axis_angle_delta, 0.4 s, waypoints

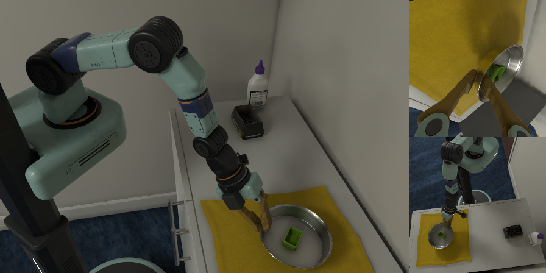R 168 -408 63, 8 -54 -84, 13 -83 55, 5. Camera -254 -553 679, 62 43 -65, 57 -82 0

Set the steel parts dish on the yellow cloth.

position: 0.0 0.0 -2.4; rotation: -0.97 -0.22 -0.13 0.5; gripper: 0.0
